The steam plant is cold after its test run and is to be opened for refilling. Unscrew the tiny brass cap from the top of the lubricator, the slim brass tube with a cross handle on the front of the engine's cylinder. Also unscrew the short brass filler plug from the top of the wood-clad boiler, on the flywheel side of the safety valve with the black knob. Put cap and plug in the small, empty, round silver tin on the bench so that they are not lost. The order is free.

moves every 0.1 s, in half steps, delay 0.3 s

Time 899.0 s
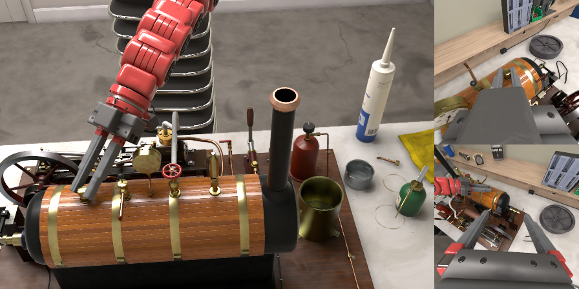C546 R388620410548562438415516450080e361604493 L444656373463551422410500543016e487620473

L504496501497434503500
R500496504 L506498502497434501500
L506498502497434501500
L506494502499436502500
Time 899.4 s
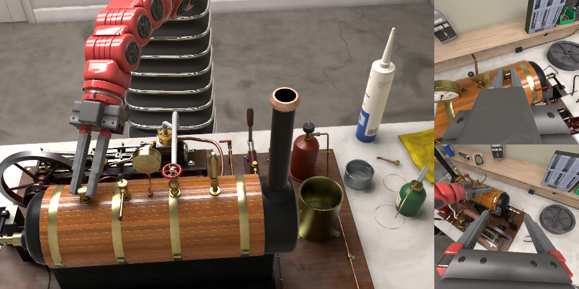C546 R389620409548562438415516450080e361604493 L445656373490551414401500511016e468629479

R504500500 L506490502499440502500
L506486502499446502500
L505482504497460501500
hold
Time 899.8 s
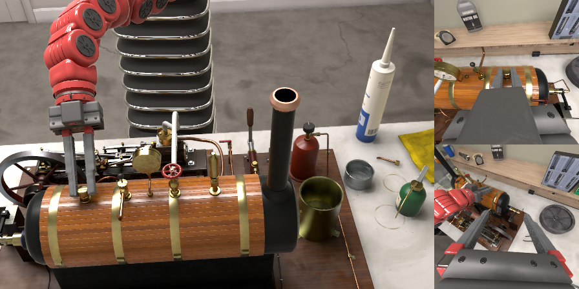C546 R389620409548562438415516450080e361604493 L445656373520550416403501477016e451627476

hold
hold
hold
hold
